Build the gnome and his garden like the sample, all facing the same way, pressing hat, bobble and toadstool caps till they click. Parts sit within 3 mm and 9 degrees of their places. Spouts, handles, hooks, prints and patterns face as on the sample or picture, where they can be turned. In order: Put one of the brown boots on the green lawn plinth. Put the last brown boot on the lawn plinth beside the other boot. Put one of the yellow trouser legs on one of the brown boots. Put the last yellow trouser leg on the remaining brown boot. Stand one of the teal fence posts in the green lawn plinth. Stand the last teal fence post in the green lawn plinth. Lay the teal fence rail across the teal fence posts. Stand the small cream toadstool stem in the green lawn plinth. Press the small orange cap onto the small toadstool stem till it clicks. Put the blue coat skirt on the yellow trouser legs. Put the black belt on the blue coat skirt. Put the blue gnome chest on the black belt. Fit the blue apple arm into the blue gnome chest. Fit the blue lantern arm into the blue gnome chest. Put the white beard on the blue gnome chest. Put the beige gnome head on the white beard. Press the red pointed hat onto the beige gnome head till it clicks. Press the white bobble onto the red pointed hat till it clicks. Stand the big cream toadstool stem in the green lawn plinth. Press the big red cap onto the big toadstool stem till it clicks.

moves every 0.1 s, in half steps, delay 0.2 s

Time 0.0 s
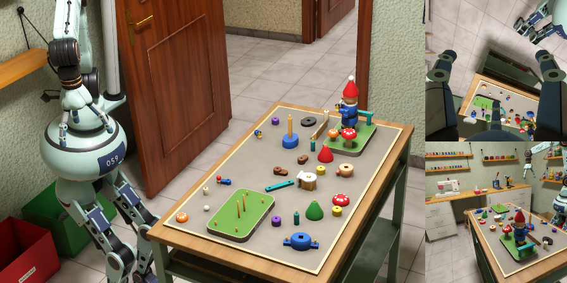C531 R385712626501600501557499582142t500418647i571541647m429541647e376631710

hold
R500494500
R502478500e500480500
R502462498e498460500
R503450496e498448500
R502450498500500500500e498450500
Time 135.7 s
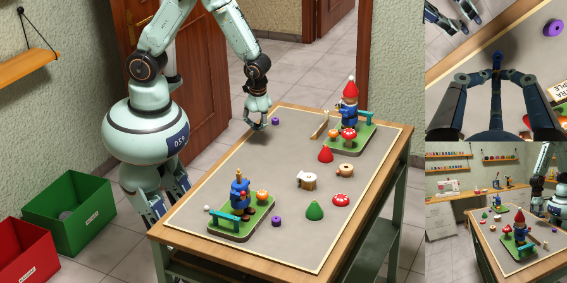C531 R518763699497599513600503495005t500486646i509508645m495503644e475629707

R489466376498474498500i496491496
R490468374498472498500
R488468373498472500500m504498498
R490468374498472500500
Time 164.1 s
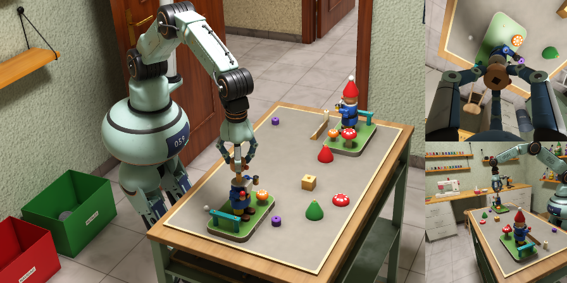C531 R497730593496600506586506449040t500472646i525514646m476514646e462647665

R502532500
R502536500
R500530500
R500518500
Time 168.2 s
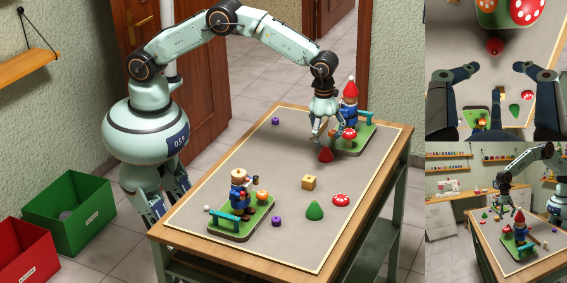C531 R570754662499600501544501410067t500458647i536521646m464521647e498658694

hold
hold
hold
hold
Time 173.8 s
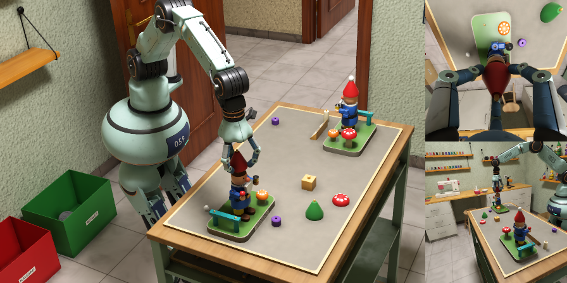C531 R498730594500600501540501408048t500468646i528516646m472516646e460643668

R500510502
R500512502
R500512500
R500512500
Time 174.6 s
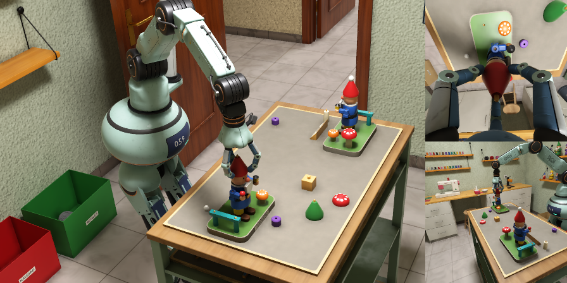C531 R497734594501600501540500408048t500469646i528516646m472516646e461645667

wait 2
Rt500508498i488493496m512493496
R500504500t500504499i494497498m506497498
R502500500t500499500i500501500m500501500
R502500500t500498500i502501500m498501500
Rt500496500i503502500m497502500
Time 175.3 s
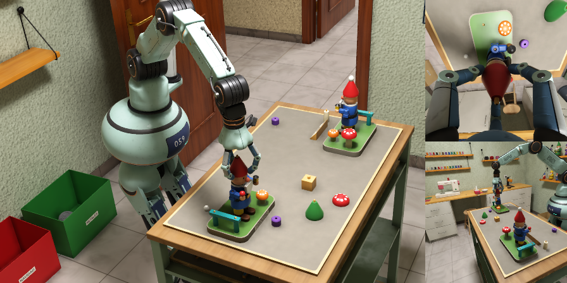C531 R497735594501600501540501408049t500468646i529516646m471516646e461645667

R500500500t500497500
Ri501501500
Rt500499500i501500500m499501500
Rt500499500i501501500
Rt500498501i501501501
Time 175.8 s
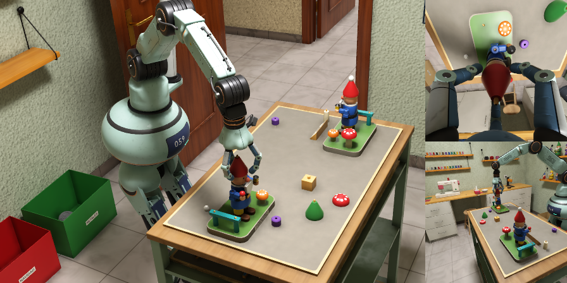C531 R498735594500600501540501408057t500464646i532518646m468518646e461645667

hold
R500484500
R500458500m499501501
R502426500500498500500
R500398502500494502500
R498396508500492502500t500513500i489494500m511494500
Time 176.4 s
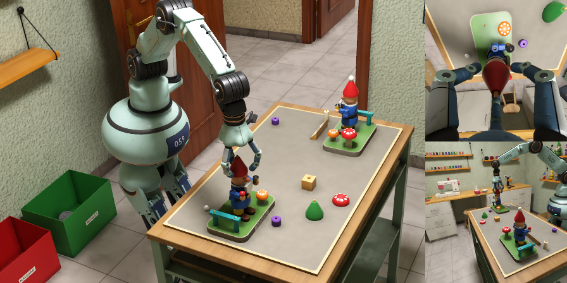C531 R498731594501600501540501408059t500462647i533519647m467518646e460644667

R494416521500490500500
R489464537500490500500t500509500i492496500m508496500
R482522552500490500500t500505498i494496498m506496498
R477570557502486500500t500502500i497498500m503498500
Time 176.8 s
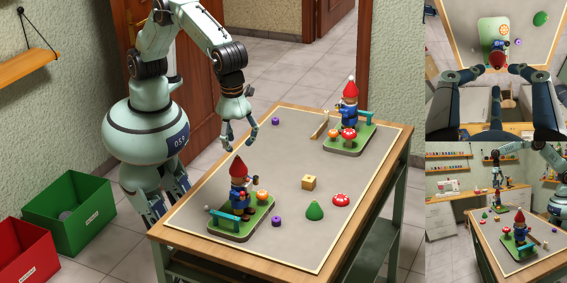C531 R497711596500600500545500411043t500472647i526515647m474515647e458638672

R473598556502484500500t500504499i495497498m505497498
R465612544500482500500t500508497i491495496m509495496
R453618532500482500500t500499500i501500500m500500501
R445614512500482500500t500497501i503502502m497502502
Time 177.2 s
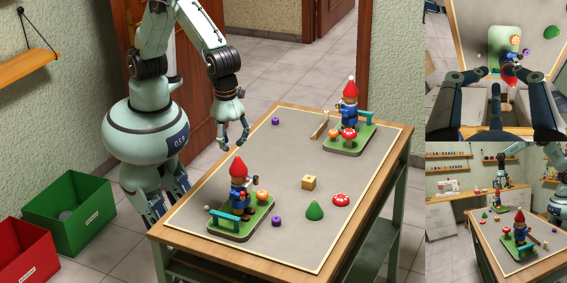C531 R492723607500600501553501415031t500477646i520512646m479512646e455632679

R438614496500482500500
R437608488500486500500
R442600485500488502500
R456586487500490502500
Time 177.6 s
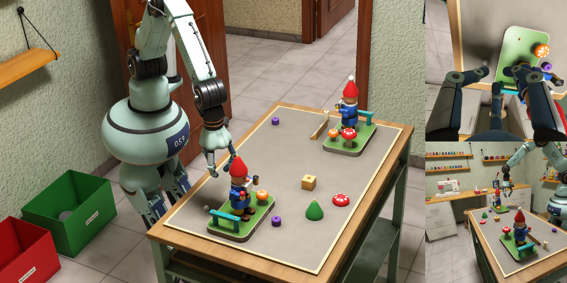C531 R479751610500600501566500424030t500477646i520512646m480512647e454637672

R473566493500494500500
R487542495500496500500
hold
R500504500
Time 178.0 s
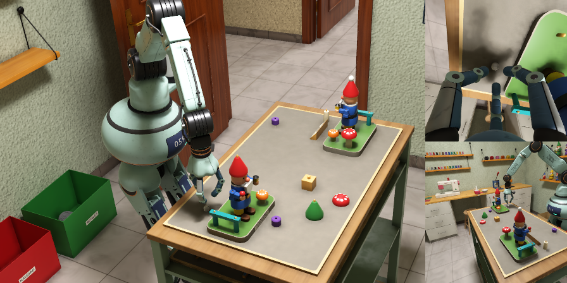C531 R471767608500600501570501428031t500477646i520512646m479512647e453643665

hold
hold
R500512500
R500526500498500500500
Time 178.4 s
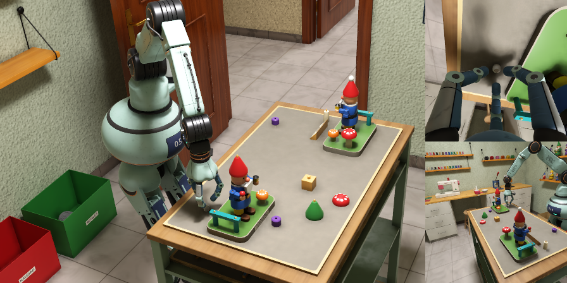C531 R471770608500600501571501429031t500477646i520512646m479512647e453644664

R502530500
R502526500
R500520500
R500514502
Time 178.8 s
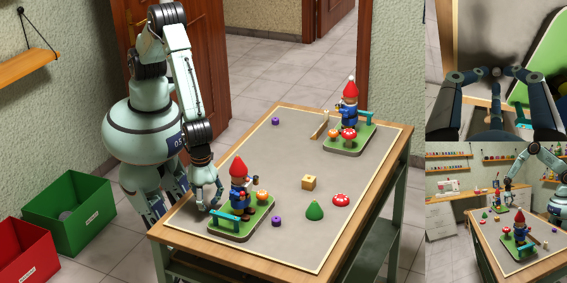C531 R471774608500600500571500429031t500477646i520512646m479512647e454646662

R500508500
hold
R500500500
Rt500505500i495497500m505497500
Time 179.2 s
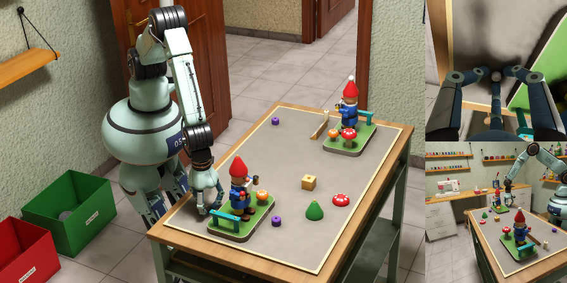C531 R471777608500600500571500429031t500477646i520512646m479512647e455648661

Rt500511500i490494500m510494500
Rt500511500i490494500m511494500
Rt500501500i497498499m503498499
Rt500503498i493496496m507496496
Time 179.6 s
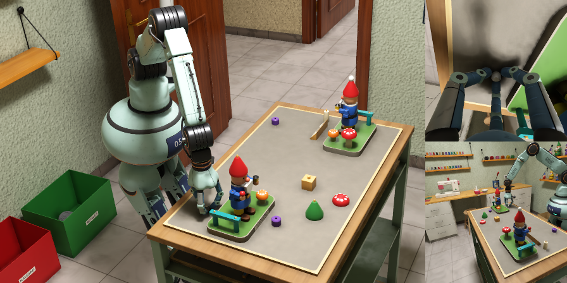C531 R471777608500600500571500429017t500484646i514508647m485508647e455648661

Rt500508496i489494493m511494493
Rt500510495i488494493m512494493
Ri489494494
Rt500508496
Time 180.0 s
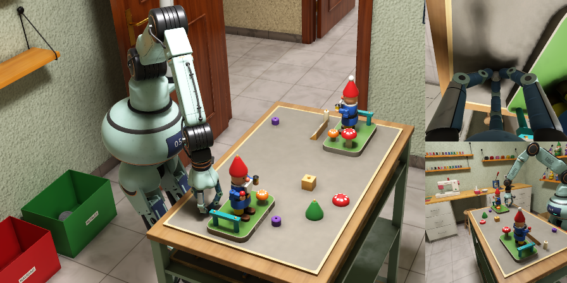C531 R471777608500600500571500429013t500485646i512507646m487507646e455648661

hold
hold
R500472500
R500438500
R502406500500502500500
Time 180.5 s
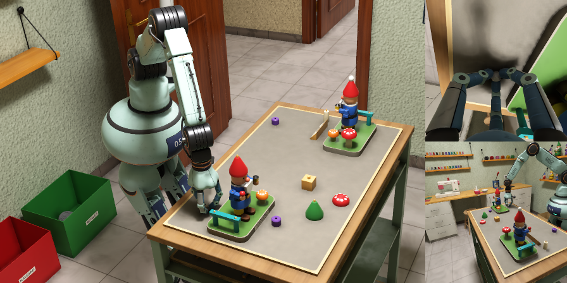C531 R471777608500600500571500429012t500486646i512507646m487507646e455648661

R504384499
R509372496
R516370493500500500500
R525370486500502500500
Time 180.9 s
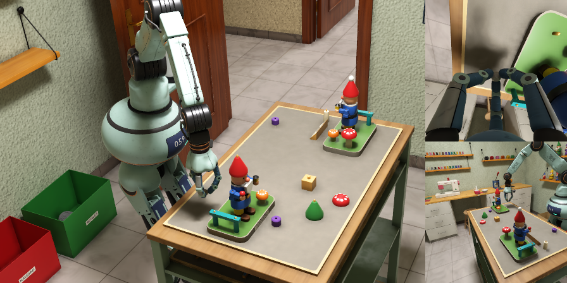C531 R471755608500600500570500429012t500486646i512507646m487507646e451635672

R534374480
R552390471
R570408463
R582434455
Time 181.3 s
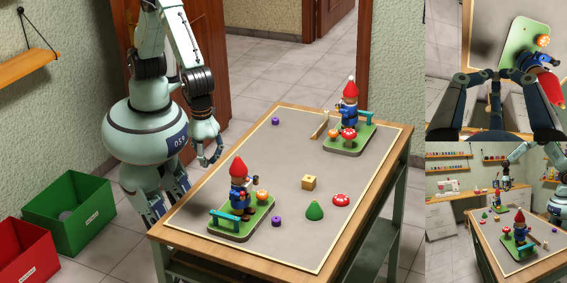C531 R476730605500600499569499428012t500486646i512507646m487507646e449630679

R584458453500502500500
R564492465i490493494
R536516481
R516516491
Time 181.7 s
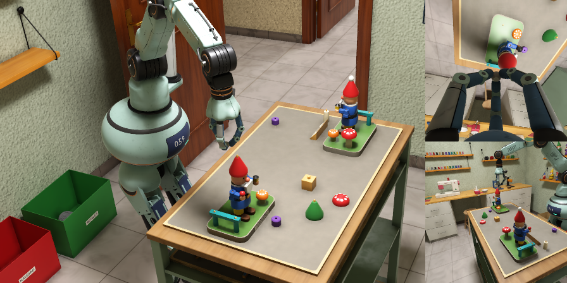C531 R493714597500600500569500428012t500486646i512507646m487507646e456636674

hold
hold
R500502500
hold
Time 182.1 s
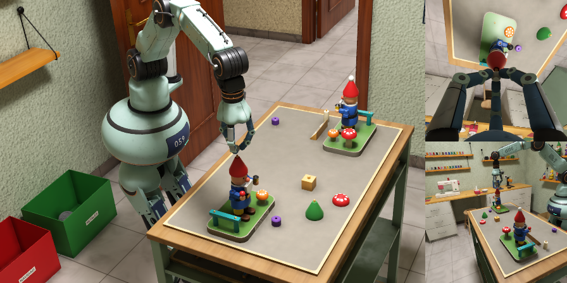C531 R498716594500600500569500427012t500486646i512507646m488507646e459640671

hold
R498502500
hold
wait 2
R500502500t500509496i489493494m511494494
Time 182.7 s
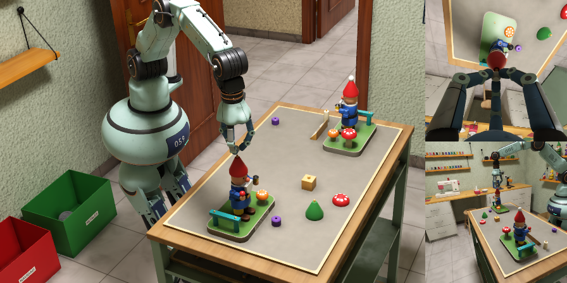C531 R497717594500600500569500427012t500486646i512507646m488507646e459640671

R502506498500498500500
R502510498t500509495
R500512498
R500512500
R500512500
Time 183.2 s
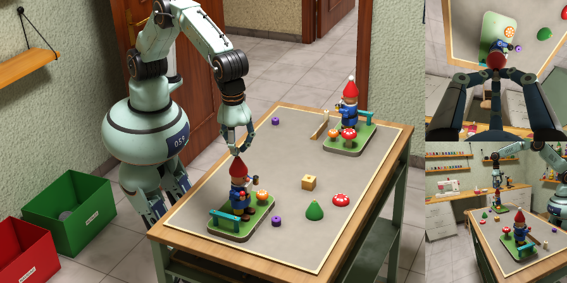C531 R498718594500600500569500428012t500486645i512507646m488507646e459641670

R500512500
R500512502
R500510502
R500510500
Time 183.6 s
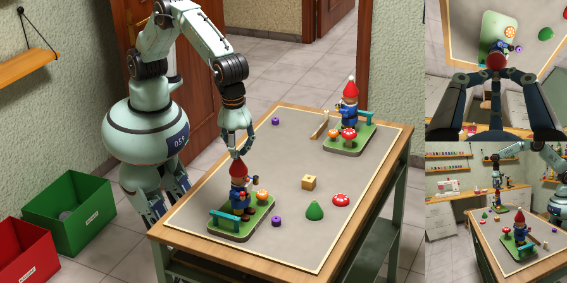C531 R498721594500600500569500428012t500486645i512507646m487507646e459641670

R500514500
hold
R500510500i488493493m512493493
hold
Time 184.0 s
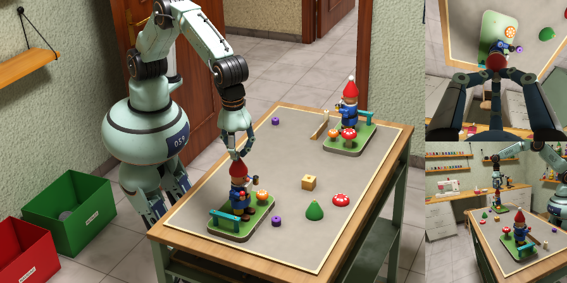C531 R497722594500600499569499428012t500487645i513507646m487507646e459641670

hold
R500502500t500506497i490495495m510494495
R500500500500500500500t500502499i496498498m504498498
R500500500t500499500i501500500m499500500
Rt500497500i502501500m498502500
R500500500t500497500i503502500m497502500
hold
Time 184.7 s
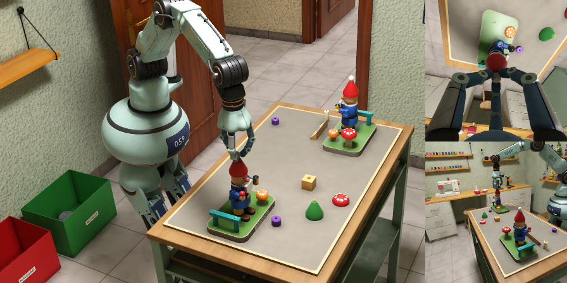C531 R497722594500600499569499428014t500485645i514507646m486508646e459641670

Ri502502500
Rt500498500i502502500m498501500
R500496500t500497501
R500474500
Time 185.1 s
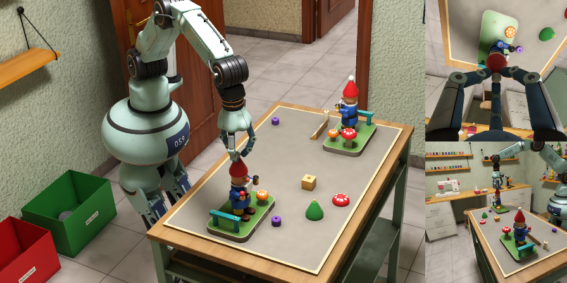C531 R497722594500600499569499428021t500482645i517509646m483509646e459641670

R501450504t500498501
R508438522500502500500i501501501m499501501
R518442544500504500500t500495501i504503501m496503501
R532462575500506500500
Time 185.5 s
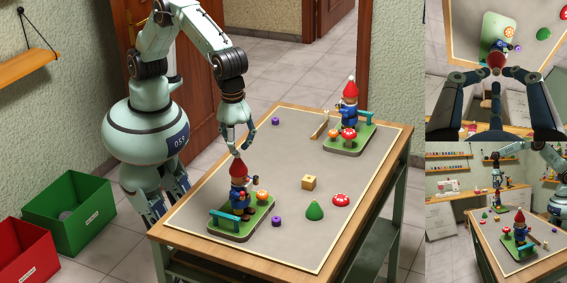C531 R498713596500600499569499428025t500479646i518510646m482510646e458638673

R542488600500508500500
R546510611500508500500
R547526615502510500500
R547536613502510500500
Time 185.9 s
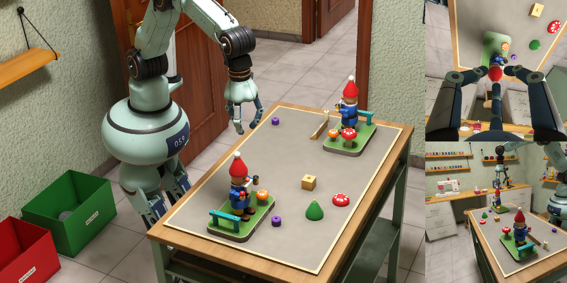C531 R505709612500600498566499425034t500475647i521513647m478513647e458631682

R548538611502510500500
R550540611502512498500
R551540608502512498500
R555540606502512498500
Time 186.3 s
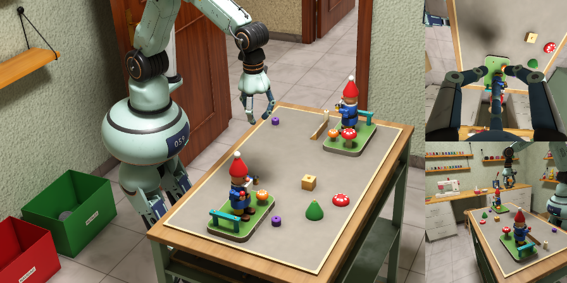C531 R515716637499600499560500420034t500475647i522513647m478513647e459625695

R558540603502512498500
R561540604502512500500
R564540602502512500500
R566540600500512498500
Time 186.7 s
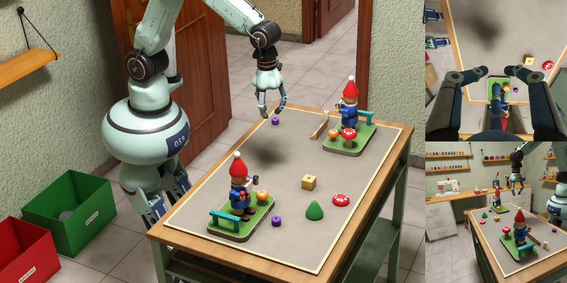C531 R527725660499600500552500414034t500475647i522513647m478513647e462624703

R568542601500512498500
R569540597502512498500
R572540593502512498500
R576540592502510498500
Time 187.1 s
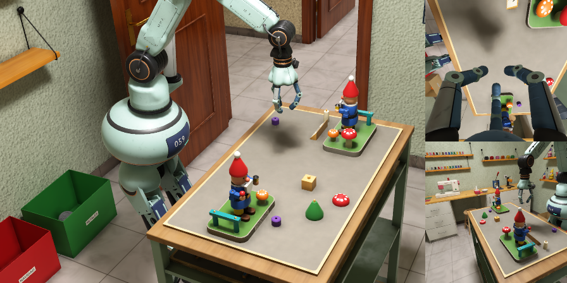C531 R541734682499600499544500410034t500475647i522513647m478513647e471627708

R580542593500510498500
R579540589500510498500
R581542589502510498500
R583542587502510498500
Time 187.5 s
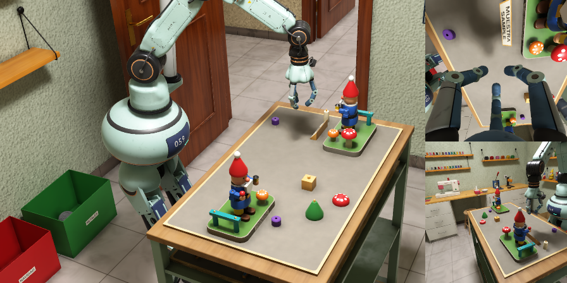C531 R557743702499600499536500407034t500475647i522513647m478513647e483634714

R583544587500510498500
R573544577500508498500
R564546567502506498500
R548544548502504498500
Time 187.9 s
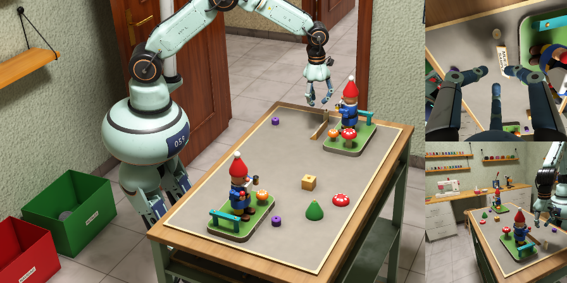C531 R575752721499600500529500404034t500475647i522513647m478513647e497647722

R529536530
R514520513500502498500
R504506503
hold
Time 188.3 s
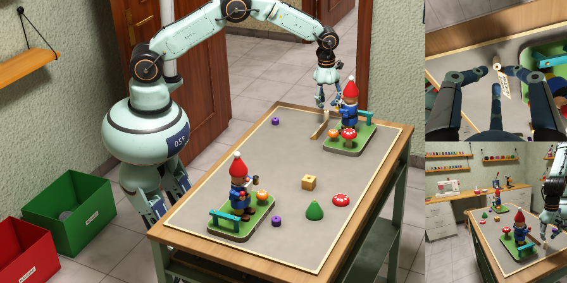C531 R583761731499600500526501404034t500475647i522513647m478513647e506659727

hold
hold
hold
R500520500
R502540498
